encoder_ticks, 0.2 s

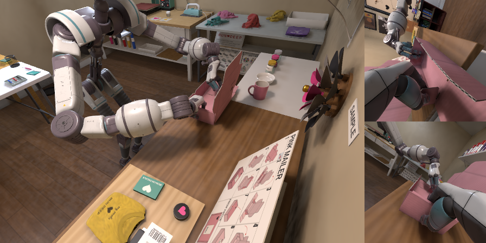R joints 79 44 -54 94 107 -61 -56, 722 -97 40, 3 30 -95, 6 95 30, 4, tips 22 48 151, 31 72 154, 6 74 153. L joints 64 44 -38 109 66 -55 -66, 770 137 55, 67 -3 -74, 5 100 0, 0, tips 21 -47 152, 30 -65 154, 6 -64 153. Torso joints 435. Base. Camera 1052 -806 698, -38 64 -67, 88 47 -6
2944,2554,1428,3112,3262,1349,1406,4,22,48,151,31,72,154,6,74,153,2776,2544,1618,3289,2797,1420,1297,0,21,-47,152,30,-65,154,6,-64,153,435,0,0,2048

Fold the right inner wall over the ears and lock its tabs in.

2973,2547,1399,3117,3213,1330,1448,0,23,67,144,30,55,148,6,69,151,2777,2543,1618,3287,2799,1419,1294,0,26,-67,145,29,-50,148,7,-60,151,435,0,0,2048
